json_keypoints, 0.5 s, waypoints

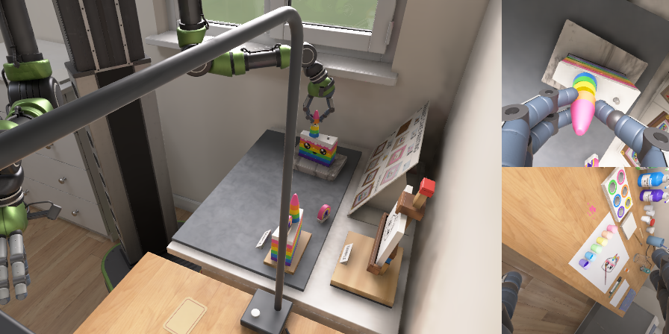R 565 -386 296, 62 -19 -76, 77 -1 64, 126, tips 0 -75 146, 12 74 147, -12 74 147. L 292 570 208, -2 -2 -100, 68 73 -2, 13, tips 0 15 144, 12 -15 146, -12 -15 146. Base. Camera 1114 -273 835, -67 45 -59, 56 83 0
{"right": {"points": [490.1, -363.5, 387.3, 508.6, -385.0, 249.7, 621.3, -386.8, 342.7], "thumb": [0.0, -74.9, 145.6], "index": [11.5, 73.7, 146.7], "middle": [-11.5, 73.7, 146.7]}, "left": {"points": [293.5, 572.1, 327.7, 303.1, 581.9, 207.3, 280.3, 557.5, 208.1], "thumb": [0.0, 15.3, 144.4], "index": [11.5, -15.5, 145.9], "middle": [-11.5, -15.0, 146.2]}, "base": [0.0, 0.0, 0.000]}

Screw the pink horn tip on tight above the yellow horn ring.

{"right": {"points": [490.0, -363.4, 387.4, 508.5, -384.9, 249.8, 621.2, -386.7, 342.8], "index": [11.5, 73.6, 146.8], "middle": [-11.5, 73.6, 146.8]}, "left": {"points": [293.6, 573.0, 315.2, 298.0, 577.1, 194.9, 284.4, 562.4, 195.6], "thumb": [0.0, 5.2, 140.3], "index": [11.5, -6.4, 142.9], "middle": [-11.5, -5.0, 142.2]}, "base": [-0.1, 0.1, 0.000]}
